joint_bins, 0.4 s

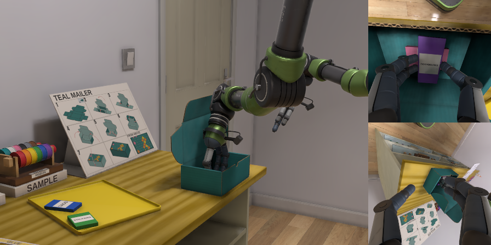R joints 7 8 92 17 -80 -141, 528 -153 156, -16 66 -73, -75 40 53, 59, tips 0 -39 146, 12 38 147, -12 38 147. L joints -17 12 72 -29 -108 -50, 491 149 42, 4 -2 -100, -43 90 -4, 42, tips 0 30 145, 12 -30 146, -12 -30 147. Torso joints 801. Base. Camera -614 987 478, 82 -54 -20, -55 -84 1

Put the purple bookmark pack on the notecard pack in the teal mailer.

128 128 129 128 128 128 121 128 128 128 128 128 128 128 128 128 128 132 119 128 127 133 56 128 130 129 128 127 128 128 126 128 128 128 128 128
